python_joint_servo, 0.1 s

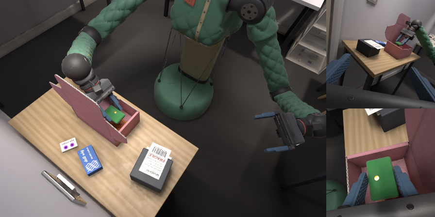R joints 58 20 -42 94 -101 90 -31, 827 44 111, 1 62 -78, 100 -2 0, 49. L joints -5 40 38 120 -71 66 -35, 596 533 167, 69 -72 -7, -72 -69 11, 110. Torso joints 528. Base. Camera 1054 367 788, -45 -23 -86, -57 82 8
right.servo_j([1.014, 0.351, -0.738, 1.644, -1.757, 1.576, -0.548])
right.gripper.move(0.049)
left.servo_j([-0.096, 0.695, 0.667, 2.097, -1.236, 1.155, -0.617])
left.gripper.move(0.110)
torso.move(0.528)
base.move(0.000, 0.000, 0.000)

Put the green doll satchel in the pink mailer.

right.servo_j([0.971, 0.356, -0.746, 1.645, -1.783, 1.550, -0.587])
right.gripper.move(0.047)
left.servo_j([-0.097, 0.694, 0.667, 2.097, -1.237, 1.155, -0.620])
torso.move(0.529)
